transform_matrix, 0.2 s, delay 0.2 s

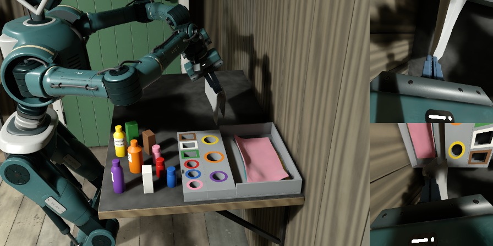R 582 -120 1020, 44 6 -89, -89 -11 -45, 2. L 563 69 1023, 45 6 -89, -88 -12 -45, 2. Base. Camera 448 -1352 1608, 2 87 -50, 100 -4 -3
right matrix: 0.125 -0.888 0.443 0.582 -0.992 -0.108 0.064 -0.120 -0.009 -0.448 -0.894 1.020; gripper: 0.002
left matrix: 0.136 -0.884 0.447 0.563 -0.991 -0.120 0.065 0.069 -0.004 -0.452 -0.892 1.023; gripper: 0.002
base: 0.000 0.000 0.000

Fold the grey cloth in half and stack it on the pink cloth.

right matrix: 0.182 -0.825 0.534 0.625 -0.983 -0.148 0.107 -0.175 -0.010 -0.545 -0.838 1.021; gripper: 0.000
left matrix: 0.193 -0.823 0.535 0.594 -0.981 -0.164 0.102 0.012 0.004 -0.544 -0.839 1.024; gripper: 0.000
